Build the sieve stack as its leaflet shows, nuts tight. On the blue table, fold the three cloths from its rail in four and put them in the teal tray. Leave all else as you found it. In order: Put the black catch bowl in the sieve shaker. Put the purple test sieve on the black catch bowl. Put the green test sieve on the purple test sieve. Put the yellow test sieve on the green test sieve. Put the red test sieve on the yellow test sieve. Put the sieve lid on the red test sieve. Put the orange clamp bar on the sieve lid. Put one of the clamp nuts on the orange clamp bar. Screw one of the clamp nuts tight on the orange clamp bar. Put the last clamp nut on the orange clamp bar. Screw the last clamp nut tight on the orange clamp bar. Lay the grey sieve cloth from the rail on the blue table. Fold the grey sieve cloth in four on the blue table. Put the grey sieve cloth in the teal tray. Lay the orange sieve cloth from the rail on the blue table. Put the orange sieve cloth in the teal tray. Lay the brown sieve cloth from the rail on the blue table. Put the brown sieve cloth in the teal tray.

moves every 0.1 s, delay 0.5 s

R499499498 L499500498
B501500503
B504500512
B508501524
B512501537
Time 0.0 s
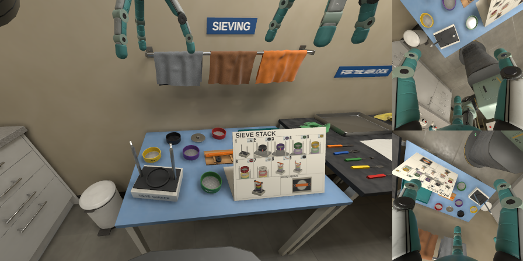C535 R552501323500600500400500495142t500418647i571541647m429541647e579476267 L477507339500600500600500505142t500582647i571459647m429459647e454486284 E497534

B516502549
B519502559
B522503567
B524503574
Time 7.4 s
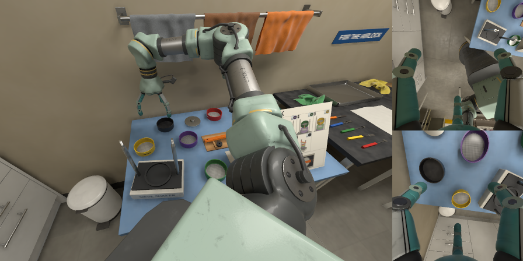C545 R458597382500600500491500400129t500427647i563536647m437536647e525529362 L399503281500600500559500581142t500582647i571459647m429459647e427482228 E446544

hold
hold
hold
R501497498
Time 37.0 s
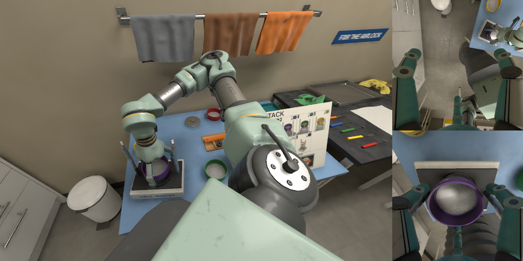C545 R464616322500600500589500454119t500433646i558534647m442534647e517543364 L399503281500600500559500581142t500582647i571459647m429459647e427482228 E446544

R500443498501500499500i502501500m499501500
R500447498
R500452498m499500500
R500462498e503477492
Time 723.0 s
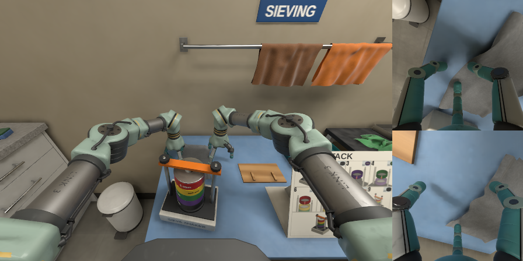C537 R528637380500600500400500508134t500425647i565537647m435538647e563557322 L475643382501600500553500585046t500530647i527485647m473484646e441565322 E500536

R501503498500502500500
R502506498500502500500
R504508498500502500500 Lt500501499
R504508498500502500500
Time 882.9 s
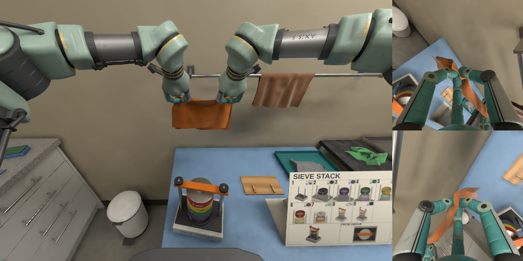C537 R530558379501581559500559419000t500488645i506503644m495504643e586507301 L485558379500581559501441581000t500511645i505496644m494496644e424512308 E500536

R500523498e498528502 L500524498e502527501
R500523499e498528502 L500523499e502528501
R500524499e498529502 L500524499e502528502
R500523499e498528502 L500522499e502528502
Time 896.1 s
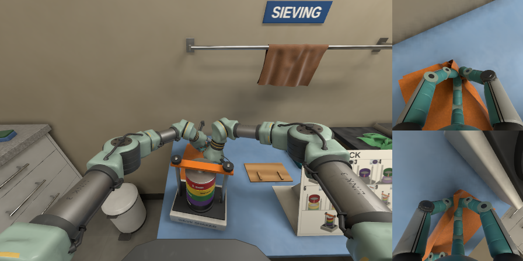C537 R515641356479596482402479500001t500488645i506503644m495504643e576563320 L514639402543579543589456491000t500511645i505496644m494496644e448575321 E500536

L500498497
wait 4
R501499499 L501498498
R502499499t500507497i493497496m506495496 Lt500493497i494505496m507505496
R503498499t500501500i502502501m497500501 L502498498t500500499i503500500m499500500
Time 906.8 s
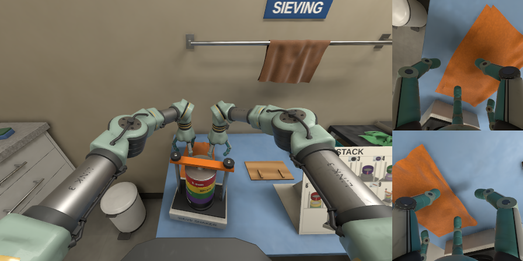C537 R526631380500600500539500408075t500454647i539523647m460523647e563553322 L488631384500600500560500580075t500546647i539477646m461477647e456558322 E500536

hold
hold
R500501498 L499501497
R500503499 L499503498501500499500
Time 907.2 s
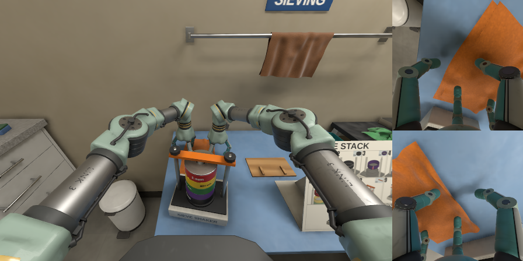C537 R526631380500600500539500408075t500454647i539523647m460523647e563553322 L488631384500600500560501580075t500546647i539477646m461477647e456559322 E500536

R500505499 L499504498
R499505499 L498504498
hold
hold
L499499498
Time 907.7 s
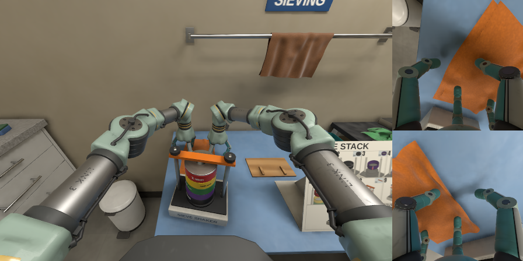C537 R526632380500600500539500408075t500454647i539523647m460523647e563554322 L488632384500600500560500580075t500546647i539477646m461477647e456559322 E500536

hold
hold
hold
R500501498 L499501497
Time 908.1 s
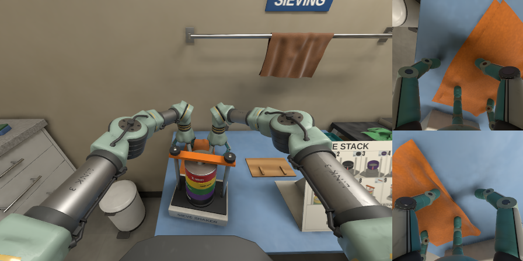C537 R526633380500600500540500408075t500454647i539523647m460523647e563555322 L488633384501600500560499580075t500546647i539477646m461477647e455560322 E500536

R500504498 L499503497
R500505498 L499505497
R500505499 L499504498
Ri501500500 L499504498
R500504498
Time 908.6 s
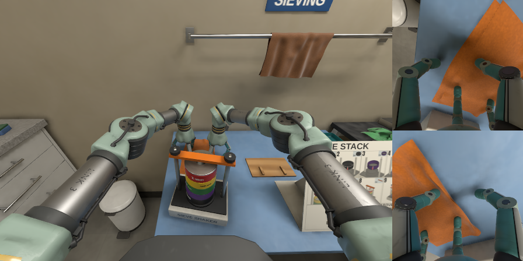C537 R526633380500600500540500408075t500454647i539523647m460523647e563555322 L488633385501600500560499580075t500546647i539477646m461477647e456560322 E500536

R500503498500499499500 L500503498i501499500m499499501
Lt500499500i499500501m500500501
R499503499t500507499i491495499m509495499 Lt500493499i491505499m509505499
Rt500515497i482490496m518490496 L500503498t500486497i482511496m517510496
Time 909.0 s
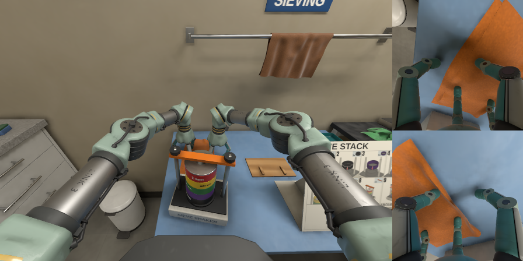C537 R526634381499600500539500408076t500454647i539523646m460523646e562556323 L488634385501600500560499580075t500546647i539477646m461477646e456561323 E500536

Rt500520496i476486493m524486494 L501503498t500481495i476514492m524514493
R499503498t500518496i480488494m522488494 L500502498t500482496i480512493m522512494
Rt500512499i490494498m511494498 L500501497t500489499i491505498m511506498
R499501497t500505500i498499501m503498501 L500501497t500496501i499501502m502501501
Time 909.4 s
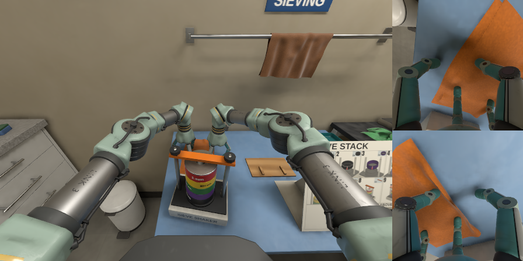C537 R526634381500600500540500408073t500455646i538522646m461522646e562556323 L488634385501600500560500580072t500544646i538478646m462478646e457562323 E500536

R499501498t500499502i505503503m496503503 Lt500502502i505497504m495497503
Rt500494502i510506504m490506504 L500501497t500507503i510494505m490494505
R499502498t500490504i514508505m486508505 Lt500510504i513492505m487492505
R499502498t500491504i509505504m490506504 L500502496t500508503i509495503m490494504
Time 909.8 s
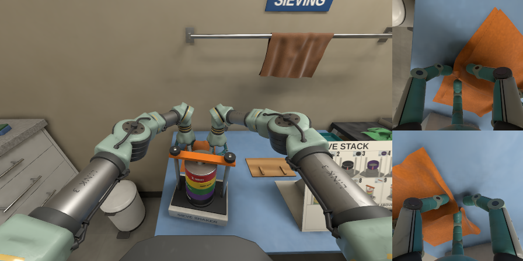C537 R525635380500600500540500408022t500476642i514508640m485508640e561557322 L488635385501600500560499580023t500524642i514492640m485492640e457562322 E500536

R498503498t500492503m491505503 L501503496t500507502i507496502m491495503
Rt500496502m496502502 Lt500503501i503499501m496498502
Rt500505499i493496498m506496499 L501503497t500495499i493504498m505504499
R498504498t500512496i485491494m515491495 L501504497t500487496i484509494m514509495
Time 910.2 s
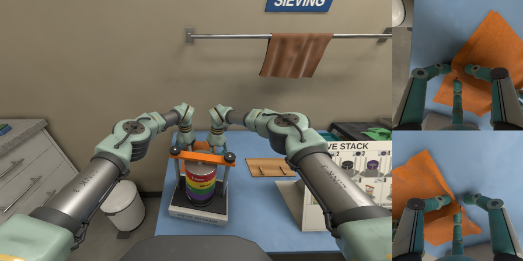C537 R525635381500600501540501408035t500474644i523513645m479512644e561556323 L489635385501600501560499580036t500527645i523487645m479487644e457562322 E500536

Rt500517494i478487490m521488491 L501503497t500483494i479512490m519512491
R498502498500500501500t500514495i483490492m517490492 L501502497t500486495i483510492m516510492
R499501497t500510497i489494495m511493495 L501500496500500499500t500491498i490506496m511506496
R499501497t500507498i494496498m508496497 L500500497t500493499i494503499
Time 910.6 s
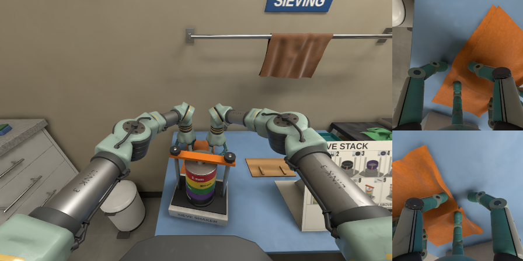C537 R525634381500600501540501408042t500470646i526515646m476514646e561556323 L489635385501600501560499580043t500531646i526485646m476486645e458562323 E500536

R499502498500500501500t500508498i493496498m509495497 L500501497t500494499i493503498m508503498
Ri492496497m509495496 L500502497500500499500t500493498i491504497m509504497
R499503498t500509497i490495495m510494495 Lt500492498i490505496m510505496
R499503498500500501500t500510496i489495494 L500502496
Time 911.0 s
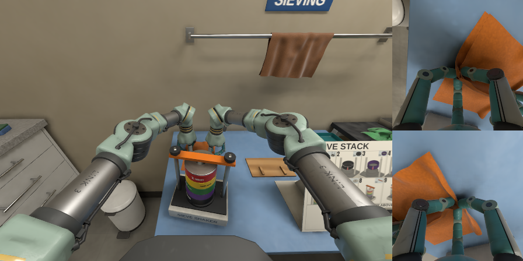C537 R524635380499600501540501408007t500485641i508504639m491505640e561557322 L490636384501600500560499580005t500514641i508496639m492496639e458562322 E500536

R498503498m511493494 L500503496499500499500t500491497i489506494m512506494
R498503498 L501503496i488506493
R498503498499500501500 L501503496499500498500t500491496i488507493m513507492
R498504498499500502500t500509496i488494494 Lt500491496i487507493
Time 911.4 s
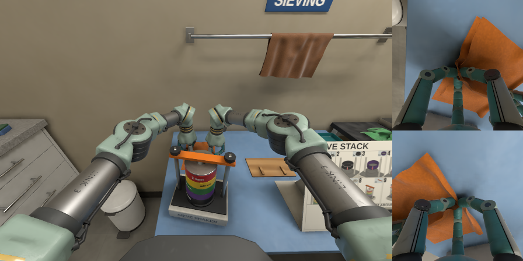C537 R524635381498600501540501408006t500486643i509504641m492505641e561557323 L490635385502600501560498580003t500512642i508496641m492496641e457562322 E500536

R498503498 L501503497
R498503498t500509496m511492494 L502503496500500499500i487507492
R498503498500500501500t500509496 L502503496t500490496m514507492
Ri487495493m512492493 L501503496499500498500i487508492
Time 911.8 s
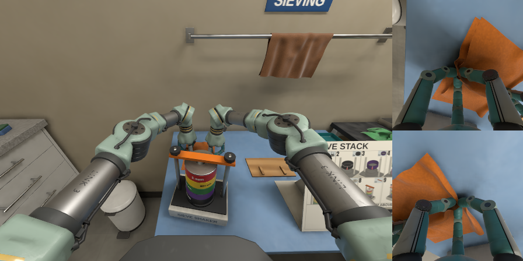C537 R523635381497600501540502408005t500487643i509504641m492506641e561557323 L491635385503600500560498580003t500511643i507496642m492496642e458562322 E500536

R498503498500500501500t500509496 L501502496t500490495m514508491
L502503496m515508491
Lt500490495i486508491
Rt500510496
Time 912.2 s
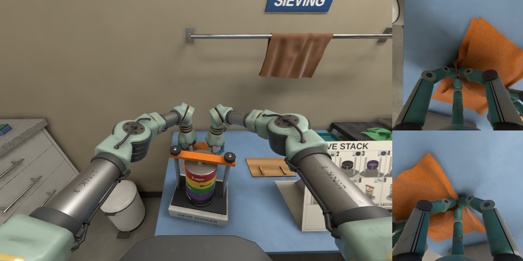C537 R523635381496600501540503408005t500488643i509503642m492505642e561557323 L491635385505600501559497580003t500511643i507496642m492496643e456562322 E500536

L501502496
Rt500510495i486494492
Ri485494492m513491492
hold
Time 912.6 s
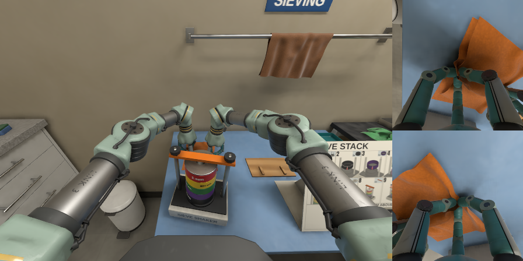C537 R522635381495600501540503408004t500489643i510503642m493506642e562558323 L491635385506600500560496580003t500510643i507495643m492496643e457562322 E500536

hold
R499502497 L500501497
R499500497 L500499497
R499497497 L500496497
R499493497t500510495 L500492496
R499489498500500501500 L500488496
R500486498m514491492 L500485497t500489494
R500484498t500511494 L500483497m515508490
R500483498m515491491 L499483497
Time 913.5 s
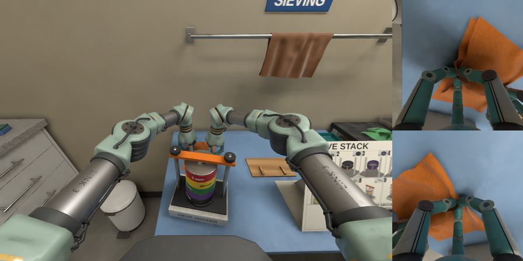C537 R522635381495600501540503408004t500489643i509503643m492506642e562557322 L491635384506600500560497580003t500510643i507496643m492496643e457562322 E500536

R500483498i485495492 L499483497
R500483498 L498484497
R500485498 L499485497
R500487499t500512494 L499487497
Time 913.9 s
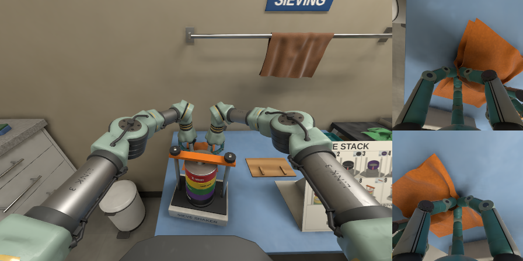C537 R522631380494600501540503408003t500489644i509502642m492505643e563555322 L492631384506600499560497580002t500510644i507496643m492496643e456559322 E500536

R500490499 L499490497
R500493499i485495491m516491490 L499492498
R499495498
Ri485494491
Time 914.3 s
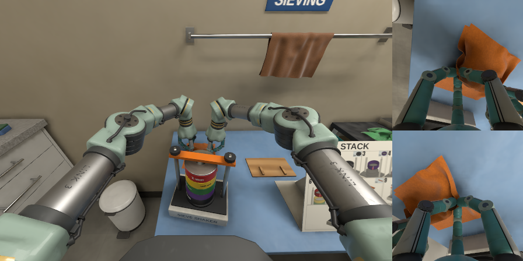C537 R522626380494600501540504408003t500489644i508502642m492505643e564551322 L492626384506600500560497580002t500510644i507496643m492496643e454556322 E500536

hold
Rt500512493
hold
hold
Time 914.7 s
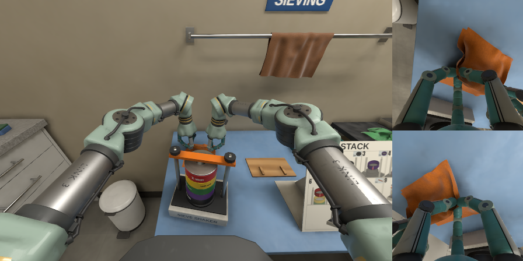C537 R522623381494600501540503408003t500489644i508502643m492505644e564550322 L492623384506600499560497580002t500510644i507496643m492496643e454554322 E500536

hold
hold
hold
R500497498 L499497497
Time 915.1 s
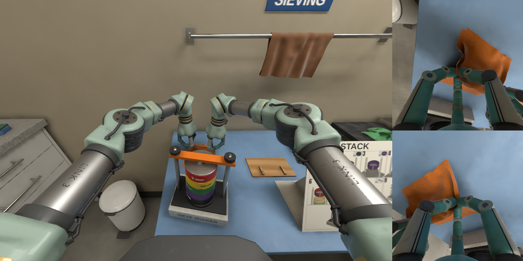C537 R522623381494600501540503408003t500489644i508502643m492505644e564550322 L492623384506600499560497580002t500510644i507496643m492496643e455554322 E500536

R500494498e495499501 L499494497e502498500
R500488498e495493501 L499488497e502492500
R500481498e495486501 L499481497e503486500
R500475498e495481501 L499475497e504481500
R500469498e495477500 L499470497e503476500
R500471498e495478501 L499471498e504478500
R500472498e495478501 L499472498e505478500
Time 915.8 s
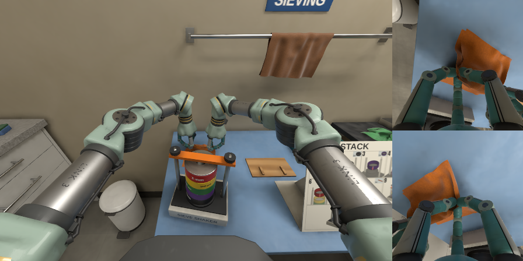C537 R522623380494600501540503408003t500489644i508502643m492505644e564550322 L492623384506600500560497580002t500510644i507496643m492496643e454554322 E500536

R500473498e495478501 L500473497e505478500
R500474499e495478501 L500474497e505477500
R500472498e495477501 L500472497e504477500
R500472498e495476501 L499471498e504476500
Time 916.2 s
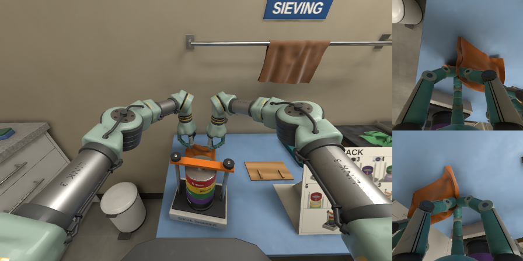C537 R522621381494600501540503408003t500489644i508502643m492505644e564548321 L491621384506600500560497580002t500510644i507496643m492496643e454552322 E500536

R500470498e495475501 L499470498e504475500
R500469498e495474501 L499470497e505474500
R500470498e495475501 L499470497e505474500
R500471498e495475501 L499470497e505475500
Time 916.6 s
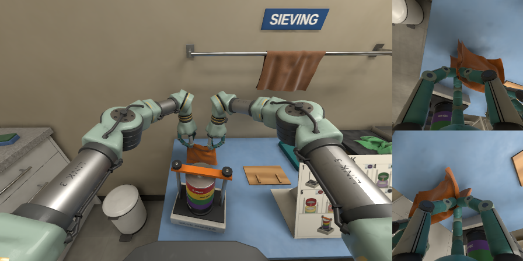C537 R522621381494600501540503408003t500489644i508502643m492505644e564549322 L492621384506600500560497580002t500510644i507496643m492496643e454553322 E500536

R500471498e495475501 L499470497e505475500
R500470498e494475501 L499471497e505475500
R500472498e494477501 L499473497e505477500
R500473498e494479501 L499474497e505479500
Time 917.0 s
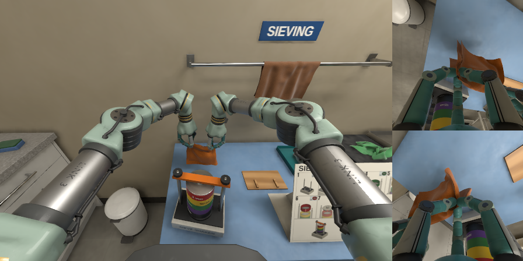C537 R522621380494600501540503408003t500489644i508502643m492505644e564548321 L492621384506600500560497580002t500510644i507496643m492496643e454553322 E500536

R500477498e495482501 L500476497e505481500
R500475498e495480501 L499475497e505480500
R500476497e495480501 L499476497e505480500
R499478498e494482501 L499479497e505483500
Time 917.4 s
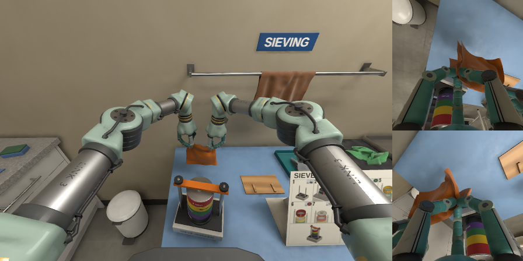C537 R522621381494600501540503408003t500489644i508502643m492505644e564548321 L491621384506600499560497580002t500510644i507496643m492496643e454553322 E500536

R499485497e494488501 L499485497e505487500
hold
R500497498
hold
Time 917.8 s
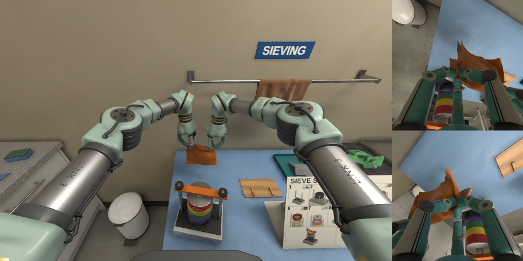C537 R522621380494600501540503408003t500489644i508502643m492505644e564548321 L492621384506600500560497580002t500510644i507496643m492496643e454553322 E500536

hold
hold
hold
L499497497
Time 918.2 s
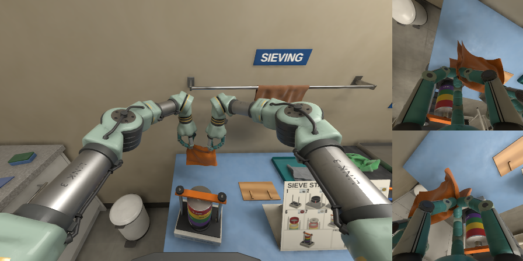C537 R522623380494600501540503408003t500489644i508502643m492505644e564549321 L492623384506600500560497580002t500510644i507496643m492496643e454554322 E500536

hold
hold
hold
hold
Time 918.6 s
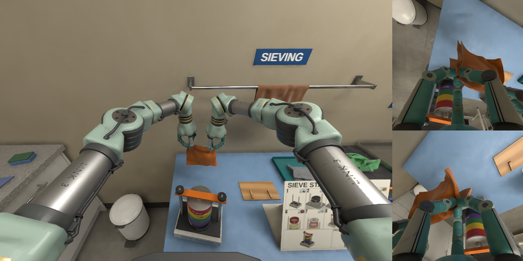C537 R522623380494600501540503408003t500489644i508502643m492505644e564549321 L492623384506600499560497580002t500510644i507496643m492496643e454553322 E500536

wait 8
R500499499501500500500 L499499498502500499500
R500500500503499499500 L499500498504499499500
R500501501505499499500 L498502500506499499500
R500503502508499499500 L499503500507499499500
R500504504510499499500 L499504502509499499500
R500506505511498499500 L500505503511499499500
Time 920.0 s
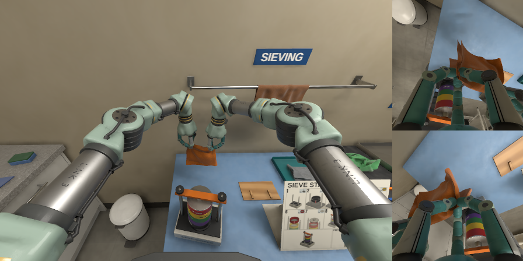C537 R522623380494600501540503408003t500489644i508502643m492505644e564549321 L492622384506600499560497580002t500510644i507496643m492496643e454553322 E500536

R500506506512498499500 L499506504513498499500
R500507506513498499500 L499507505513498499500
R500507507513498499500 L500507504513498499500
R500507507513499499500 L500507505513498499500
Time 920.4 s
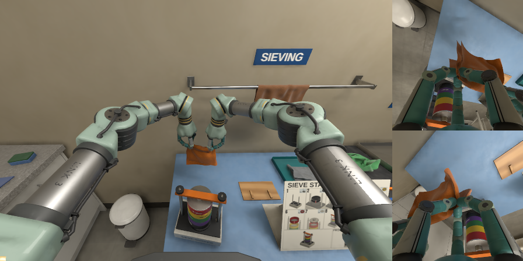C537 R522624382495600507541509409003t500489644i508502643m492505644e567549321 L492624385507600506559491580002t500510644i507496643m492496643e448553322 E500536

R500507507513499499500 L500507505513499498500
R500508507513498499500 L500508505513499498500
R500508507513498500500 L500508505513499499500
R501508507513498500500 L500508505513498499500
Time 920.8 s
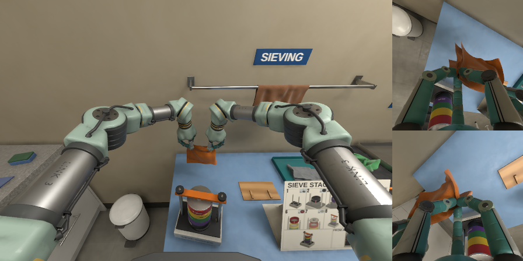C537 R522626385496598522543521412003t500489644i508502643m492505644e570549321 L492626387508597521557478579002t500510644i507496643m492496643e441553322 E500536

R501508507513498500500 L500508505513498499500
R500509507514498499500 L501508505513498499500
R500509508514498499500 L501509505514498499500
R500509508514498500500 L500509506514498500500
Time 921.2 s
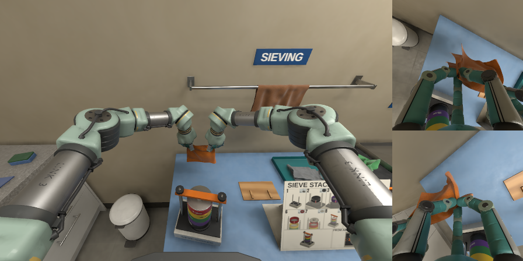C537 R523629389497593536545534417003t500489644i508502643m492505644e573551320 L492629390509593536555465576002t500510644i507496643m492496643e437554322 E500536

R501509508513499500500 L500510505514498500500
R501509507513499500500 L501509506513498500500
R501508507512499500500 L501509505512499499500
R500507505510498500500 L500507504510499499500
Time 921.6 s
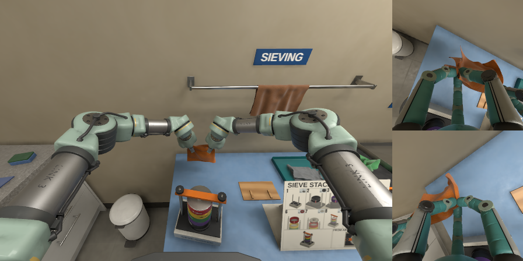C537 R523633392496586550547546425003t500489644i508502643m492505644e575554320 L492632393509586550553454571002t500510644i507496643m492496643e435557322 E500536

R500505504508499500500 L500504503508499499500
R499503502506499500500 L500503501506499500500
hold
L500500499502500500500
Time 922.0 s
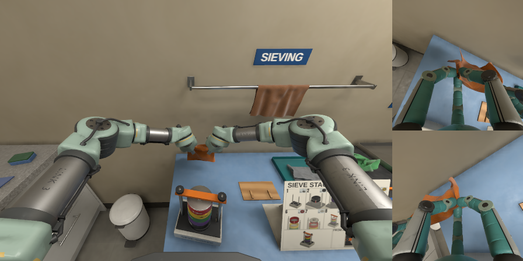C537 R523636396495577563548557434003t500489644i508502643m492505644e576559320 L492636396507577563551443564002t500510644i507496643m492496643e435562322 E500536

R500499499501500500500
hold
hold
hold
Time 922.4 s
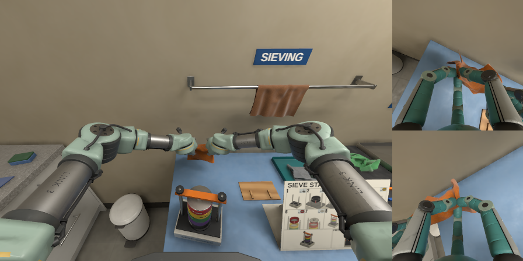C537 R523638398494571570549563440003t500489644i508502643m492505644e577563319 L492638398507571570550437559002t500510644i507496643m492496643e435565321 E500536

hold
hold
L499498499
L499498500
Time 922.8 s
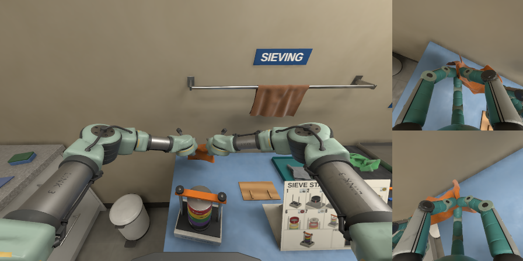C537 R523638398494571571549564441003t500489644i508502643m492505644e577563319 L493638398507570571550436558002t500510644i507496643m492496643e435565321 E500536

hold
hold
hold
hold
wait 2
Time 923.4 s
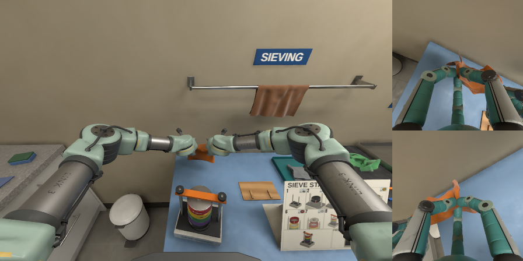C537 R523638398494571571549564441003t500489644i508502643m492505644e577563319 L492638398507570571550436558002t500510644i507496643m492496643e435565321 E500536

hold
hold
B500498500
B500494500
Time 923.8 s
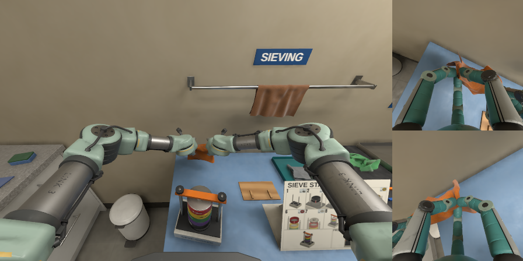C537 R523638398494571571549564441003t500489644i508502643m492505644e577563319 L492638398507570571550436558002t500510644i507496643m492496643e435565321 E500536

B500488500
B499481501
B499474501
B499467500
B499462500
B499457501
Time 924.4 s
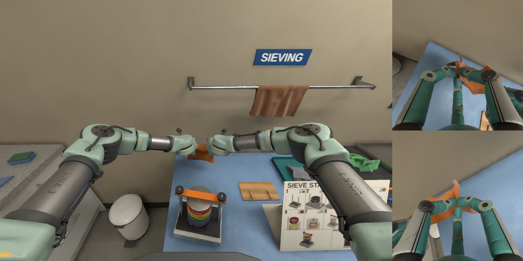C537 R524638398494571571549563441003t500489644i508502643m492505644e578563319 L493638398508570571550436558002t500510644i507496643m492496643e437565321 E500536

B499452501
B499447501
B499443501
B500439501
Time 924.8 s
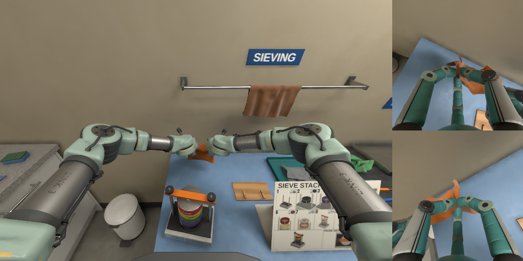C537 R524638398494570571549564441003t500489644i508502643m492505644e578563319 L493638398507570571550436558002t500510644i507496643m492496643e436565321 E500536

B500436501
B500433501
B499431501
B499429502
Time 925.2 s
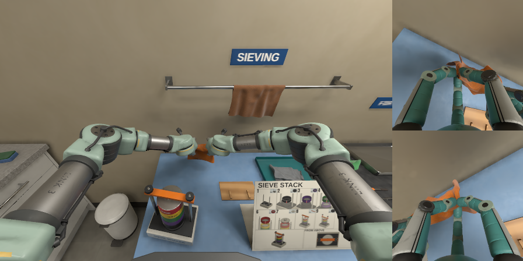C537 R524638398494571571549564441003t500489644i508502643m492505644e578563319 L493638398507570571550436558002t500510644i507496643m492496643e436565321 E500536

B499429502
L500498498 B500429501
B499429501
B499429501
